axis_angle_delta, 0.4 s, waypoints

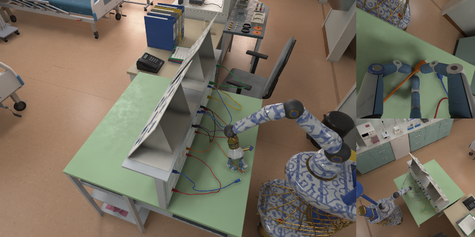R 481 144 8, -44 33 -84, 17 94 28, 22, tips 0 -19 132, 16 9 132, -17 9 133. Base. Camera 578 868 1185, 25 -61 -75, -93 -37 0

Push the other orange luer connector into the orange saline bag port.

position: 0.0 0.0 -0.1; gripper: 1.2; thumb: 0.0 0.5 0.0; index: -0.4 -0.2 0.0; middle: 0.6 -0.3 0.0
base: 0.0 0.0 0.0
